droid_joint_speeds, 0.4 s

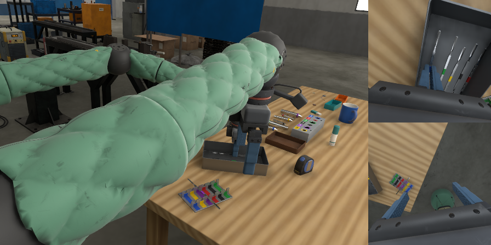R joints 105 12 -90 73 102 -97 61, 875 101 295, 0 0 -100, 0 -100 0, 110. L joints 101 49 -120 62 107 -74 5, 943 590 19, 0 0 -100, -7 -100 0, 5. Torso joints 610. Camera 754 -448 601, -2 91 -41, 100 5 6

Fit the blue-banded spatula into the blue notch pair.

[0.00, 0.00, 0.00, 0.00, 0.00, 0.00, 0.00, 0.00, 0.15, 0.02, -0.01, 0.07, 0.01, -0.12, 0.04, 1.00, -0.002]
